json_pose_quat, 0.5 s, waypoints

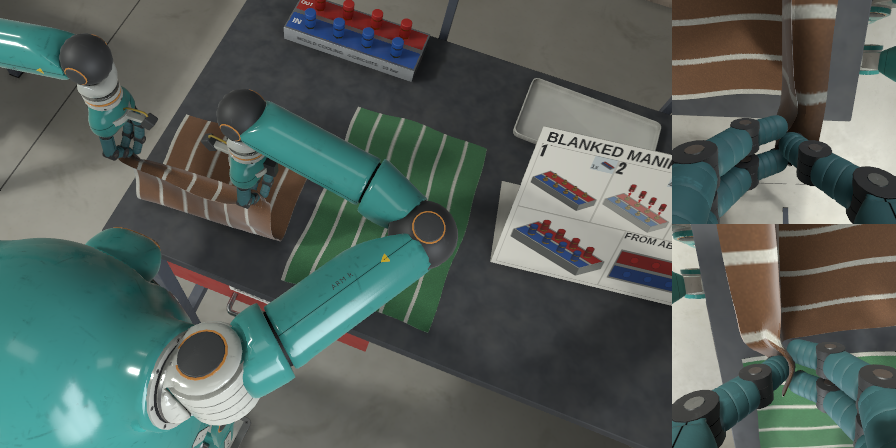R 357 -125 176, 1 0 -100, 100 0 1, 0, tips 0 -5 145, 12 10 147, -12 10 146. L 354 124 172, -1 0 -100, -100 0 1, 0, tips 0 5 145, 12 -6 147, -12 -4 144. Base. Camera -73 -405 1119, 41 12 -90, 37 -93 4
{"right": {"position": [0.357, -0.125, 0.176], "rotation": [0.002, 0.708, 0.706, 0.002], "gripper": 0.000, "thumb": [0.000, -0.005, 0.145], "index": [0.012, 0.010, 0.147], "middle": [-0.012, 0.010, 0.146]}, "left": {"position": [0.354, 0.124, 0.172], "rotation": [0.004, 0.706, -0.708, -0.003], "gripper": 0.000, "thumb": [0.000, 0.005, 0.145], "index": [0.012, -0.006, 0.147], "middle": [-0.012, -0.004, 0.144]}, "base": [0.000, 0.000, 0.000]}

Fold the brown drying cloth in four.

{"right": {"position": [0.391, -0.125, 0.143], "rotation": [0.000, 0.708, 0.706, 0.001], "thumb": [0.000, 0.024, 0.126], "index": [0.012, -0.014, 0.135], "middle": [-0.012, -0.012, 0.135]}, "left": {"position": [0.388, 0.123, 0.139], "rotation": [0.006, 0.706, -0.708, -0.005], "thumb": [0.000, -0.020, 0.128], "index": [0.012, 0.018, 0.134], "middle": [-0.012, 0.011, 0.136]}}
